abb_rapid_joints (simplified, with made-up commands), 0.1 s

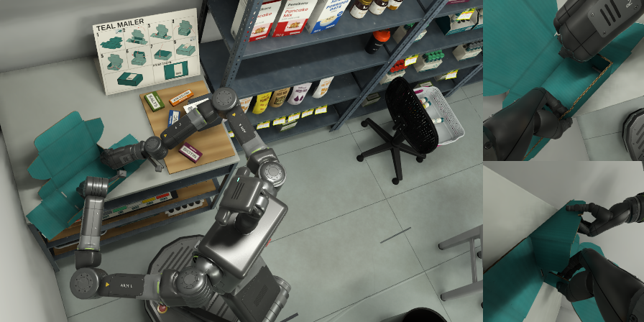R joints 89 33 -112 101 10 -30 21, 578 -44 913, 80 -9 -60, 11 99 0, 0, tips 14 38 124, 23 52 124, 6 51 125, -10 43 56, -22 42 51. L joints 66 31 -67 94 58 -85 36, 494 108 892, -30 11 -95, -89 33 32, 0, tips 21 -42 123, 23 -58 128, 5 -52 114, -12 -46 113, -21 -40 96. Torso joints 304. Base. Camera 29 537 2620, 6 -46 -88, -82 -53 22
T_ROB_R: MoveAbsJ [88.8,32.8,-112.1,100.6,10.1,-30.3,21.2], v10, fine, tool0;
T_ROB_R: g_MoveTo 0.0;
T_ROB_R: Set_thumb [14.3,37.8,123.8];
T_ROB_R: Set_index [23.3,51.7,124.4];
T_ROB_R: Set_middle [5.7,51.4,124.8];
T_ROB_R: Set_ring [-10.0,42.9,56.0];
T_ROB_R: Set_little [-22.2,42.1,51.2];
T_ROB_L: MoveAbsJ [66.2,30.7,-67.0,93.9,57.7,-85.3,36.1], v10, fine, tool0;
T_ROB_L: g_MoveTo 0.0;
T_ROB_L: Set_thumb [21.4,-41.8,123.0];
T_ROB_L: Set_index [22.7,-58.5,127.7];
T_ROB_L: Set_middle [5.1,-52.1,113.6];
T_ROB_L: Set_ring [-12.2,-45.8,112.8];
T_ROB_L: Set_little [-20.5,-39.6,96.3];
Set_torso [304.5];
Set_base [0.0,0.0,0.0];

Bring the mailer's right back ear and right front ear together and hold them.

T_ROB_R: MoveAbsJ [90.2,33.4,-114.3,95.8,10.8,-19.1,18.4], v200, fine, tool0;
T_ROB_R: g_MoveTo 0.3;
T_ROB_R: Set_thumb [18.3,50.8,118.8];
T_ROB_R: Set_index [21.9,48.0,122.8];
T_ROB_R: Set_middle [5.8,46.0,122.0];
T_ROB_R: Set_ring [-10.1,43.0,55.9];
T_ROB_R: Set_little [-21.9,42.2,51.2];
T_ROB_L: MoveAbsJ [66.2,28.4,-67.1,93.7,55.2,-87.6,44.0], v100, fine, tool0;
T_ROB_L: Set_thumb [20.8,-59.0,116.0];
T_ROB_L: Set_index [22.5,-56.0,127.1];
T_ROB_L: Set_middle [4.9,-45.4,109.4];
T_ROB_L: Set_ring [-11.0,-41.5,110.4];
T_ROB_L: Set_little [-19.8,-40.3,96.5];
